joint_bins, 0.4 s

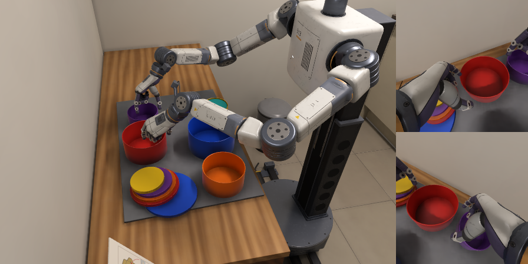R joints 46 26 -34 78 46 -65 27, 694 -158 145, -2 34 -94, 100 7 0, 53, tips 15 1 125, 15 93 126, 6 44 75, -10 40 66, -21 39 59. L joints 68 24 -76 79 45 -56 70, 685 24 151, 2 -34 -94, -100 -5 -1, 53, tips 15 -1 124, 15 -93 125, 6 -43 75, -9 -40 66, -22 -39 60. Torso joints 766. Base. Camera 739 955 935, -17 -75 -64, -97 23 -1

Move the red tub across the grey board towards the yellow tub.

141 113 124 95 125 139 119 146 128 128 128 128 129 128 128 128 128 128 128 128 128 128 128 128 120 130 96 140 144 104 145 128 128 128 128 128 128 128 128 128 128 128 128 128 128 128 128 128 128 128
